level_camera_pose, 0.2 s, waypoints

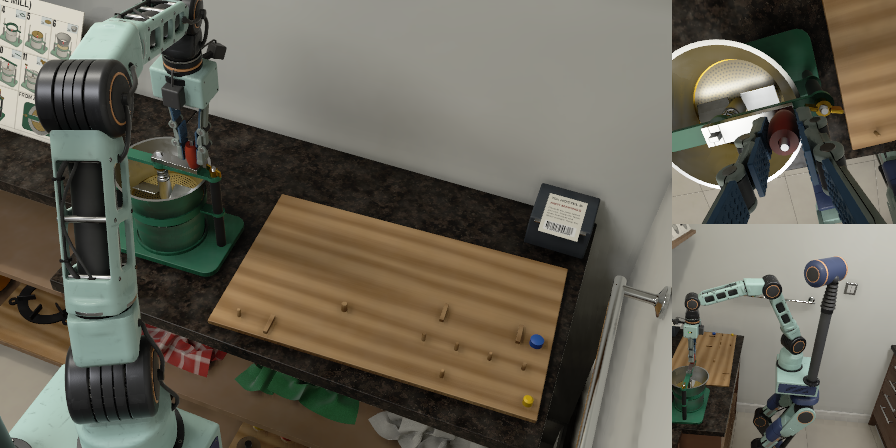R -233 948 1127, -2 100 1, 94 2 -34, 24. Base. Camera 2013, 2 71 71, 100 -2 0
R442737532498600501594502466024 B500500500

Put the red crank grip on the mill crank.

R442737532498600501594502465000
